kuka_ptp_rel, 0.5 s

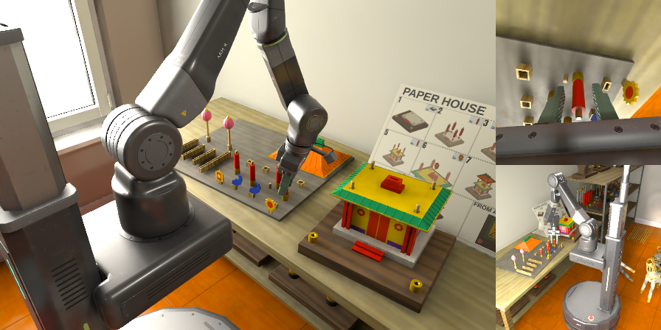R joints 6 51 103 21 34 44, 428 -57 54, -8 21 -97, -94 -35 0, 38. Torso joints 416. Base. Camera -261 -605 651, 61 61 -52, 70 -72 -2

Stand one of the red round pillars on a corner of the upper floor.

PTP_REL {A1 0.03, A2 -0.95, A3 0.22, A4 -0.39, A5 0.68, A6 0.44}
GRIP(10.6)
